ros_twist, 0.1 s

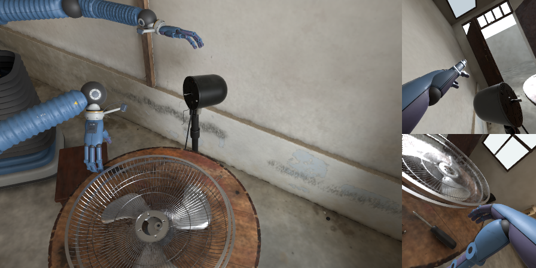R 649 -743 773, 3 -1 -100, -33 -94 0, 116, tips 15 -27 139, 23 111 142, 6 111 142, -11 112 138. L 1034 -393 939, 25 -64 -72, -71 39 -59, 0, tips 62 -120 84, 33 -128 136, -18 -139 134, -20 -125 135. Camera 765 -1476 1616, 23 65 -73, 96 -29 5

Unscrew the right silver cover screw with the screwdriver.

right_twist: {linear: {x: -0.001, y: -0.004, z: -0.024}, angular: {x: 0.00, y: 0.00, z: 0.00}}
right_gripper: {position: 0.116}
right_thumb: {thumb_x: 0.001, thumb_y: 0.089, thumb_z: 0.021}
right_index: {index_x: -0.001, index_y: -0.020, index_z: 0.000}
right_middle: {middle_x: -0.001, middle_y: -0.022, middle_z: 0.000}
right_ring: {ring_x: 0.000, ring_y: -0.022, ring_z: 0.001}
left_twist: {linear: {x: 0.000, y: 0.000, z: 0.000}, angular: {x: 0.00, y: 0.00, z: 0.00}}
left_gripper: {position: 0.000}
left_thumb: {thumb_x: 0.000, thumb_y: 0.000, thumb_z: 0.000}
left_index: {index_x: 0.000, index_y: 0.000, index_z: 0.000}
left_middle: {middle_x: 0.000, middle_y: 0.000, middle_z: 0.000}
left_ring: {ring_x: 0.000, ring_y: 0.000, ring_z: 0.000}
